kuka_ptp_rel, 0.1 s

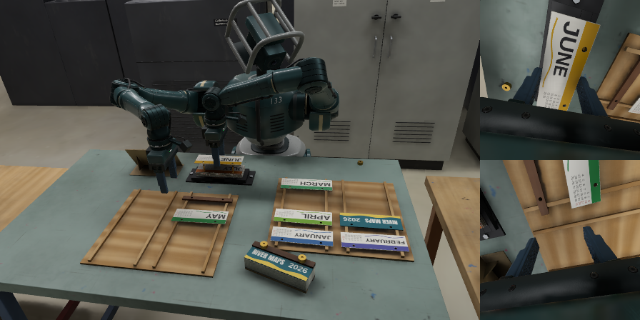R joints 122 44 -110 95 -67 91 -44, 472 -222 95, 1 1 -100, 100 1 1, 70. L joints 129 -5 -101 97 -52 73 3, 296 -113 78, 0 -1 -100, 100 1 0, 55. Torso joints 250. Base. Camera 1318 209 696, -84 -21 -51, -20 98 -7

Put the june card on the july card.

L: PTP_REL {A1 -0.14, A2 -0.09, A3 -0.18, A4 0.25, A5 -0.20, A6 -0.34, A7 0.20}
L: GRIP(49.1)
